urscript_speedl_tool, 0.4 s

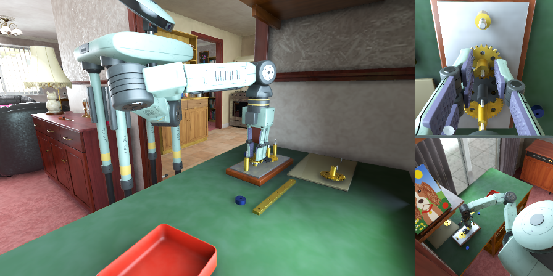R 154 213 620, 0 100 0, -72 0 69, 25. Base. Camera 1083, 0 25 97, 100 1 0

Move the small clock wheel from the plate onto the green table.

speedl(in_tool([0.000, 0.000, -0.001, 0.00, 0.00, 0.00]), a=5)
rq_move(242)
set_base([0.000, 0.000, 0.000])
